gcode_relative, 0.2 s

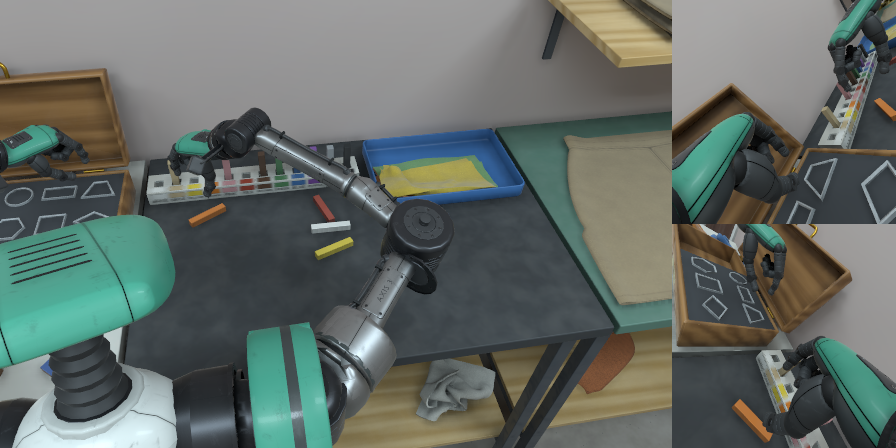R 641 -73 905, 13 19 -97, 68 70 23, 41, tips 15 9 124, 15 85 125, 6 44 74, -10 40 66, -22 39 59. L 695 143 927, 31 -36 -88, -57 67 -47, 12, tips 15 -28 125, 16 -67 126, 6 -43 74, -10 -40 66, -22 -39 59. Base. Camera -183 -200 1593, 69 -13 -72, -18 -98 1

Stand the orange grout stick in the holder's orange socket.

T1 G91 G1 X-1.6 Y-5.7 Z-5.2 A2.5 B3.6 C-3.9 S40.8
T2 G91 G1 X0.0 Y0.0 Z0.0 A0.0 B0.0 C0.0 S12.0
